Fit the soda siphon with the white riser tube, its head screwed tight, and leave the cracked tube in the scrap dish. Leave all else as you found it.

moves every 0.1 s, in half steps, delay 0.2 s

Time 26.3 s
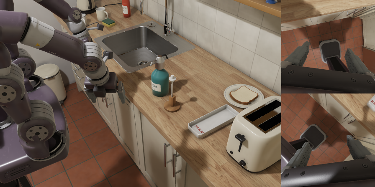C539 R463653431507595532599497487094e404561391 L439665510528596491513487402094e380564486

hold
R500494500 L500494500
R500482500e500484500 L500482500e500484500
R498468499e500466500 L498468499e502466501
R498454499e498456499 L498454499e500456500
R498446499e494458498 L498446499e494456495
R498448499e496458499 L500448500e495458496
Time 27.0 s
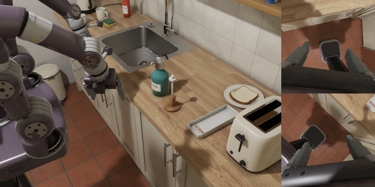C539 R463648431507595532599497487094e404558391 L439661510528596491513487402094e379560486

R498454499e498458499 L498454499e498458499
R500460500e502458501 L500458500e502458501
R500460500e502458501 L500460500e502458501
R500458500e502458501 L500458500e502458501
R500458500e500458500 L500458500e500458500
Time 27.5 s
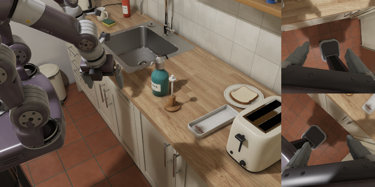C539 R463635431507595532599497487094e403547391 L438648510528596491513487402094e379549485

R498466499e504458501 L498464499e505460504
R498478499e508466503 L498478499e508468506
R500492500
L500500500
hold
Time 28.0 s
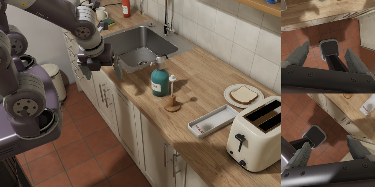C539 R463627431507595532599497487094e404536391 L438640509528596491513487402094e379538486

hold
hold
B502502496
B507509484
B515519467
B523527451
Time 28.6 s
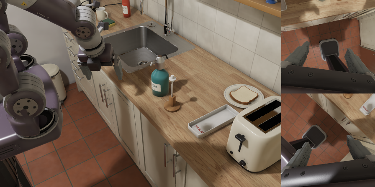C539 R463627431507595532599497487094e404536392 L439640509528596491513487402094e380538486

B529533440
B533537433
B533537432
B531534436
B526529445
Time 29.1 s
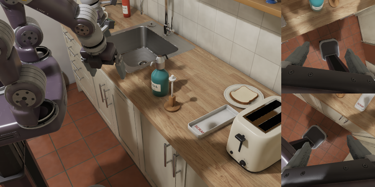C539 R466627434513595530595497469094e403536405 L457640516526596486495487401094e396538503

B519522459
B510513476
hold
hold
hold
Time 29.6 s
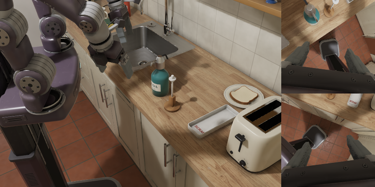C539 R472627436518595527588497453094e403536419 L477641518522596482478487403094e413538516

hold
hold
hold
hold
hold
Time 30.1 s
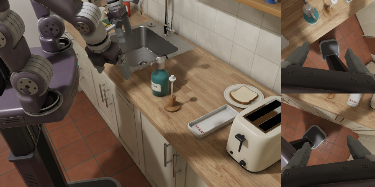C539 R471627435518595527588497453094e403536419 L476640517523596482478487403094e413538516

hold
R501526506503496505500 L503502500507528495500
R505554517507490513500 L512506504513556493500
R512574527511486519500 L521512509517578491500
R519578538514486518500 L525514510520590488500
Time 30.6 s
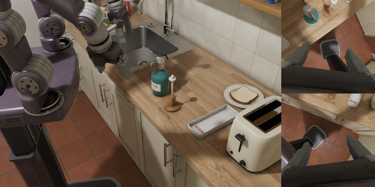C539 R471629436516595528589498454094e405536419 L476640517523596482471489405094e414538516

R525572553519490515500 L524514509521596486500
R526560567523494510500 L521512509521596486500
R526546577523498503500 L518512509520596488500
R528538584522502497500 L518510509520598488500
R532536586523504493500 L517512508518598486500
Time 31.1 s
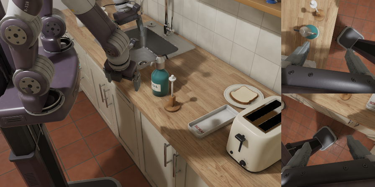C539 R477648447499591542592518464094e435541420 L483644520518597483411509455094e422541518

R533538587523506490500 L519512508518598486500
R533540587523508487500 L521512509517596488500
R531542583522510485500 L519512508517596488500
R531544580521510483500 L518512509517598488500
R531548578519510482500 L518510509516598490500
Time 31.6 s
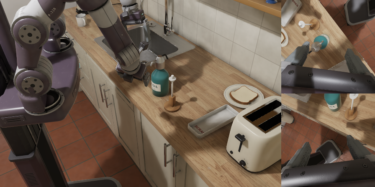C539 R486659470505581559592520465094e451551428 L488648522514598485412520543094e429544519

R529552576519510482500 L519510508515598491500
R527556572519510482500 L519512508515598491500
R527558569518510481500 L521512509513598490500
R526560567518510481500 L521512509513598490500
R525562565516510482500 L519512508513598493500
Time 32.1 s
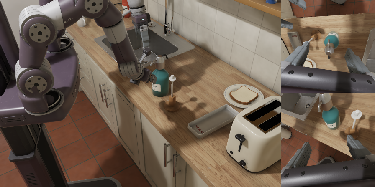C539 R494673491521568570591513461094e460569440 L494651524510599487481515597094e437548521

R525564565515510481500 L519512508513598493500
R526564564515508481500e500602546 L519512508511598493500e514508501
R523564561515508481500 L519512508511600493500
R521556555514508483500e479600527 L519512508509600495500e516510502
R517544544511508486500 L519512508509598495500
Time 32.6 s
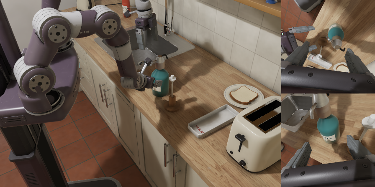C539 R501690509536554576589505455094e464593453 L500655527507599490565503576094e444553522

R509524525507506491500e482552506 L519512508510598497500e516510502
L521510506510600497500
L521510506508600496500
L521512506507598498500
L521512509506598499500
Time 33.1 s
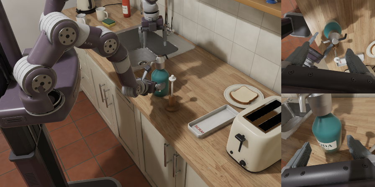C539 R505700518544544578587500451094e460610457 L506658529503600494600497494094e450557522

L521512509506598499500
L517510508506588499500
L515508504506572499500
L507502501504542498500
hold
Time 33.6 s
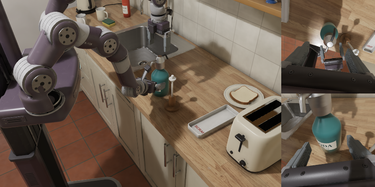C539 R505700518545544578587500450094e460610457 L512662532499600498559499420094e456563523

hold
hold
hold
hold
hold
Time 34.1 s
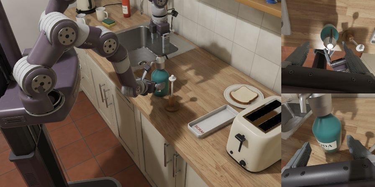C539 R505700518545544578587500450094e460610457 L513663532500600500544500410094e457564522

R497496498
L495496496
hold
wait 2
R510512516507500498500e498536499 L498514493500502500486e502500501
R521526535513500493500 L496530486500502500474
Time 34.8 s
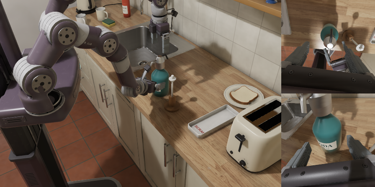C539 R505700518545544578587500450094e460610457 L513662532500600500544500410094e457563522

R523532541513498493500e489580501 L494544485500502500500e510508497
R525526543511500493500 L496548486500502500500
R520520539 L495548491
R518516535 L497544495
R515510530 L497544498
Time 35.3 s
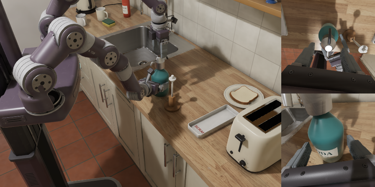C539 R510706527546535582587500451094e458624458 L512671530500600500542500409068e460566522

R513508523 L497544498
R509504512500500500500 L500538497
Re482524484 L498532496
L497516498
L497504498
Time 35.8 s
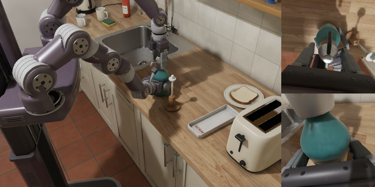C539 R514709534546534582587500451094e459631461 L512683529500600500542500409068e465573522

R497496498
R497498498500500500460
R498498499500500500460
R498498499500500500460
R498498499500500500490
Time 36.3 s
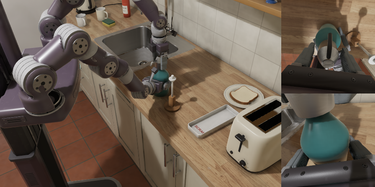C539 R514709534546534582587500451091e456633459 L512685529500600500542500409068e466575522

R498498499500500500490
R498498499500500500490
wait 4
L498498499501500498460
L498498499501500498460
L497498498500500500460
L497498498500500500490
L497498498500488500490
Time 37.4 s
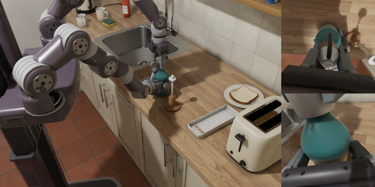C539 R514709534546534582587500451091e456633459 L512685529501600500542500409047e466575522

L497496498500466500490
L497496498500436500500
L497496498500406500500
L498496496498390499500
L498496496498384499500
L498496496498384499500
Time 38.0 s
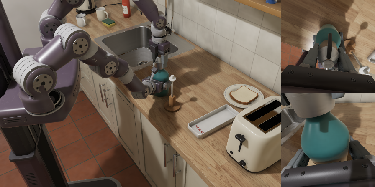C539 R514709534546534582587500451091e456633459 L512685529501600501576500435047e465575522

L498496496498384499500
L498496496498384499500
L498496496497382498500
L500496497497382498500
L500496497500384497500
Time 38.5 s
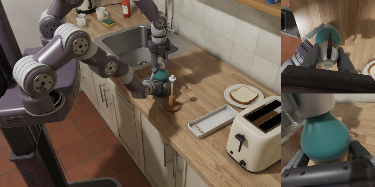C539 R514709534546534582587500451091e456633459 L512685529500600501594499534048e465575522

L500496497500384497500
L500496497500384497500
L500496497500384497500
L500496497500384497500
L498496499500382497500
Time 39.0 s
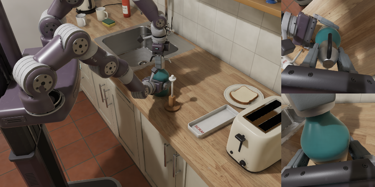C539 R514709534546534582587500451091e456633459 L512685529500600501516499599047e465575522

L498496499500382497500
L498496499500384497500
L498496499501384498500
L498496499501382498500
L498496499501384498500
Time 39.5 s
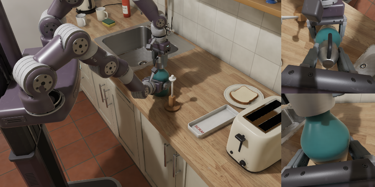C539 R514709534546534582587500451091e456633459 L512685529500600500421500562047e465575522

L497496498501384498500
L497496498501384498500
L497496498501382498500
L497496498500382500500
L497496498500384500500
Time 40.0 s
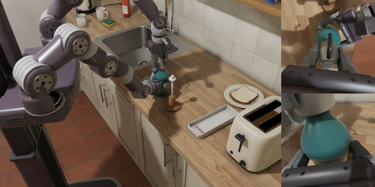C539 R514709534546534582587500451091e456633459 L512685529500600500408501461047e465575522

L497496498500384500500
L497496498500408500520
L497496498500454500500
hold
hold
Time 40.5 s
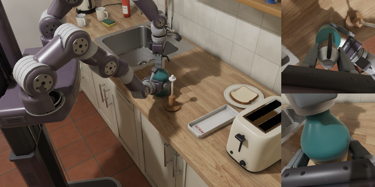C539 R514709534546535582587500451091e456633459 L512685529501600500483500402062e465575522

L498500499502500501500
hold
L497498498500500500500
hold
hold
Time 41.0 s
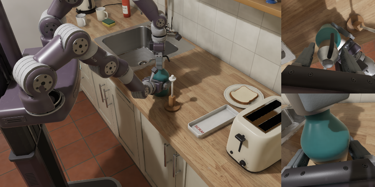C539 R514709534546534582587500451091e456633459 L512685529500600501488501401067e465575522

L498466499500522500500
L500436497501546498500
L497424498501572498500
L497434498500590500500
L498460499500606503500
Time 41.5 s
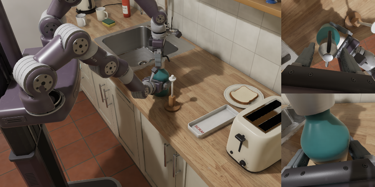C539 R514709534546534582587500451091e456633459 L512678529501600501473501404067e462571522

L498486499502614501500
L500498497500618500500
L497498498500620500500
L497498498502620501500
L497498498502620501500
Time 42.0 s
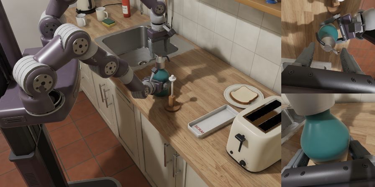C539 R514709534546534582587500451091e456633459 L512670529501600500406501466068e459566521

L497498498502620501500
L498498499500620500500
L498498499500620500500
L497498498500620500500
L498498496502620501500
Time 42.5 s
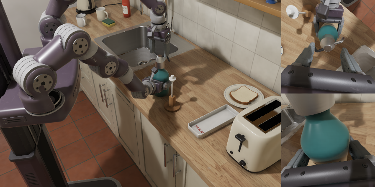C539 R514709534546534582587500451091e456633459 L512670529501600500427500568068e459566521

L497498498502620501500
L498498499500620500500
L498498499501618498500
L497498498501618498500
L498498496502620501500
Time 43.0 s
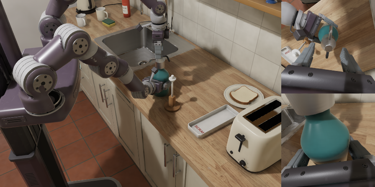C539 R514709534546534582587500451091e456633459 L512670529501600500527500596068e459566521

L498498499502620501500
L498498499503620500500
L497498498501620498500
L498498496500620500500
L498498499502620501500
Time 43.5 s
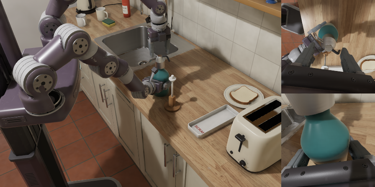C539 R514709534546534582587500451091e456633459 L512670529501600501598499521068e459566521

L498498499502620501500
L497498498500618500500
L497502498500610500500
L498526499501572498500
L500552497
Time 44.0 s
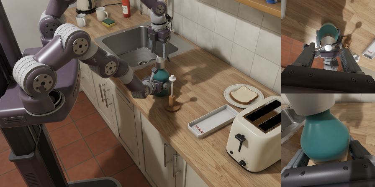C539 R514709534546534582587500451091e456633459 L512670529500600500564500423068e459566521

L500564497500504500500
L498560499
L498538499
L497516498
hold
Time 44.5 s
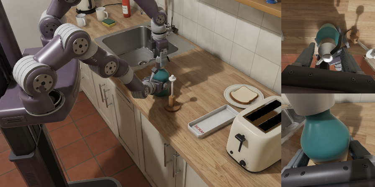C539 R514709534546535582587500451091e456633459 L512682529500600500536500407067e464574522

hold
hold
L498498499500500500489
L498500499500500500460
L498500499500500500460
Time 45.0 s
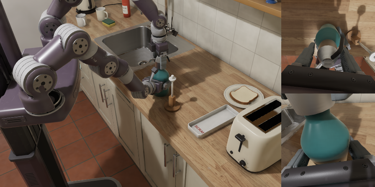C539 R514709534546535582587500451091e456633459 L512685529501600501536500407067e465575522

L500498497500500500490
L500498497500500500490
L500498497500492500490
L498498499500452500500
L498498499498406499500
L498498499498382499500
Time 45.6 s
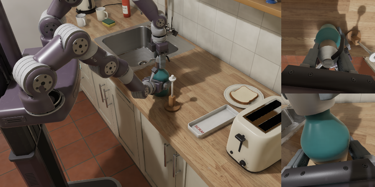C539 R514709534546535582587500451091e456633459 L512685529500600500538500407047e465575522

L500498497500380500500
L500498497500380500500
L497498498498378499500
L498498499498378499500
L498498499498378499500
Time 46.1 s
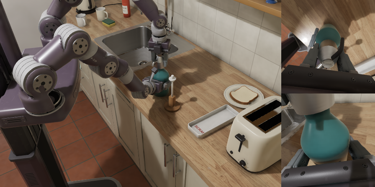C539 R514709534546534582587500451091e456633459 L512685529500600501598500480047e465575522

L498498499498378499500
L497498498500378497500
L497498498501380498500
L498498499500380500500
L498498499498378499500
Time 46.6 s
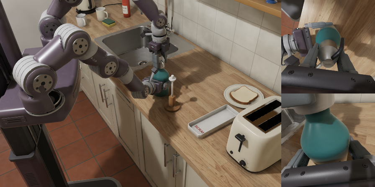C539 R514709534546534582587500451091e456633459 L512684529500600500561500579047e464575522

L497498498498378499500
L497498498501378498500
L497498498500378500500
L497498498500380500500
L497498498500380500500
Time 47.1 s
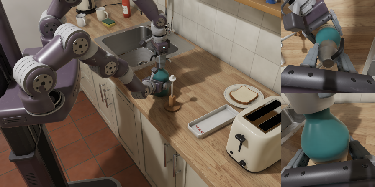C539 R514709534546534582587500451091e456633459 L512684529500600500457500590047e464575522

L497498498500378500500
L498498496500378500500
L498498496500378500500
L498498496500380500500
L497498498500380500500
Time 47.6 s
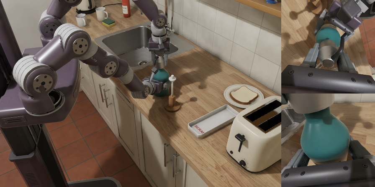C539 R514709534546535582587500451091e457633459 L512684529500600500400500503047e464575522

L498498496500378500500
L498498496500378500500
L498498496500386500521
L498498496500428500500
L500498497500472500500
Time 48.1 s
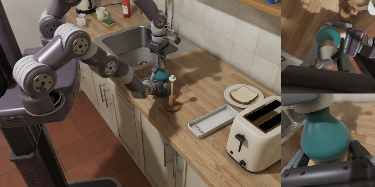C539 R514709534546535582587500451091e457633459 L512684529500600500452500412047e464575522

L498498499
L498492499500508500500
L497466498501550498500
L497438498501594498500
L497428498500618500500
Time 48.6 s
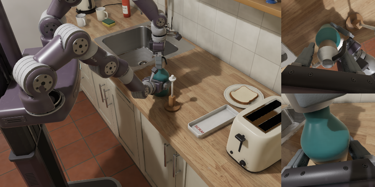C539 R514709534546534582587500451091e456633459 L512684529500600500481500402068e464575522

L498434499502620501500
L498460499502618501500
L498484499500616503500
L498498499499614502500
L498498499500614500500
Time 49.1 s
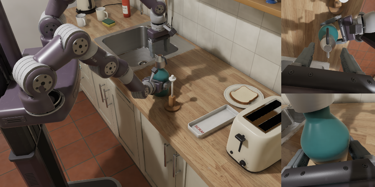C539 R514709534546534582587500451091e456633459 L512669529501600501408501460068e458566521

L497498498500614500500
L497498498500614500500
L497498498500614500500
L498498499501614498500
L500498497503614500500
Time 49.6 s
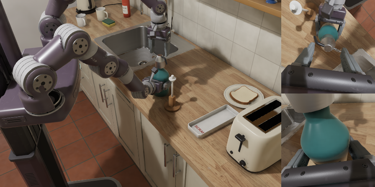C539 R514709534546534582587500451091e456633459 L512669529500600500420500559068e458566521

L498504496502614501500
L497528498502616501500
L498552499500620500500
L498564499500620500500
L497560498500614500500
